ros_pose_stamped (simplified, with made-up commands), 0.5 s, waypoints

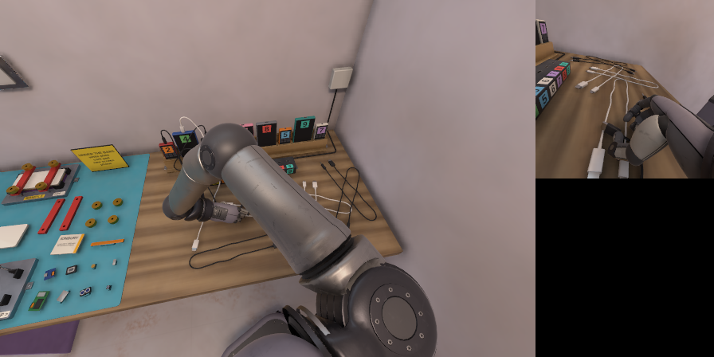R 452 -174 871, 27 -52 -81, -84 -54 7, 11, tips 14 22 91, 14 56 91, 6 36 62, -8 34 56. Base. Head -35 52. Camera 112 -44 1483, 50 -36 -79, -58 -81 0
pose: {position: {x: 0.4515, y: -0.1740, z: 0.8708}, orientation: {x: 0.839, y: -0.448, z: 0.254, w: 0.174}}
gripper: {position: 0.0114}
thumb: {thumb_x: 0.0141, thumb_y: 0.0223, thumb_z: 0.0909}
index: {index_x: 0.0145, index_y: 0.0564, index_z: 0.0914}
middle: {middle_x: 0.0056, middle_y: 0.0361, middle_z: 0.0624}
ring: {ring_x: -0.0081, ring_y: 0.0340, ring_z: 0.0557}
base: {forward: 0.0000, left: 0.0000, turn_left: 0.000}
head: {pan: -0.619, tilt: 0.909}

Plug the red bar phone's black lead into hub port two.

pose: {position: {x: 0.4530, y: -0.1811, z: 0.8500}, orientation: {x: 0.836, y: -0.443, z: 0.272, w: 0.177}}
gripper: {position: 0.0119}
thumb: {thumb_x: 0.0144, thumb_y: 0.0219, thumb_z: 0.0906}
index: {index_x: 0.0144, index_y: 0.0561, index_z: 0.0914}
middle: {middle_x: 0.0056, middle_y: 0.0368, middle_z: 0.0621}
ring: {ring_x: -0.0081, ring_y: 0.0340, ring_z: 0.0551}
base: {forward: 0.0000, left: 0.0004, turn_left: 0.000}
head: {pan: -0.618, tilt: 0.908}
